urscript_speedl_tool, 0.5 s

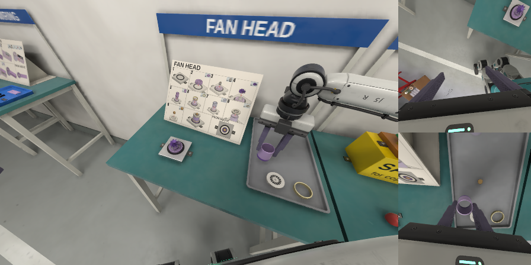R 251 391 302, 1 100 0, 87 -1 -50, 47. L -391 185 87, 0 100 0, 98 0 17, 128. Base. Head -10 45. Camera 1270, 0 71 71, 100 0 0

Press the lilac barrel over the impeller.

speedl(in_tool([-0.084, -0.226, -0.046, 0.00, 0.00, 0.00]), a=5) # right
rq_move(186) # right
speedl(in_tool([0.000, 0.000, 0.000, 0.00, 0.00, 0.00]), a=5) # left
rq_move(0) # left
set_base([0.000, 0.000, 0.000])
set_head([0.00, 0.00])
